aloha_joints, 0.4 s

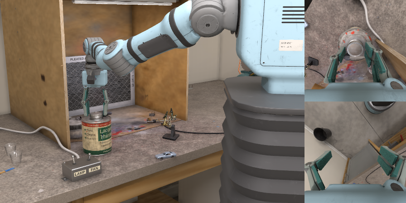R joints 68 21 46 9 -115 -16, 521 -387 1126, 0 0 -100, 0 100 0, 120. L joints 32 56 54 45 -98 -25, 348 592 1016, 0 0 -100, -9 100 0, 54. Torso joints 488. Camera -885 244 1353, 97 11 -23, 11 -99 0
[0.551, 0.978, 0.941, 0.792, -1.712, -0.431, 0.45, 1.187, 0.375, 0.803, 0.152, -2.009, -0.284, 1.00, 0.488]

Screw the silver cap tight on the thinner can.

[0.561, 0.975, 0.926, 0.787, -1.712, -0.256, 0.33, 1.187, 0.374, 0.802, 0.152, -2.009, -0.284, 1.00, 0.488]
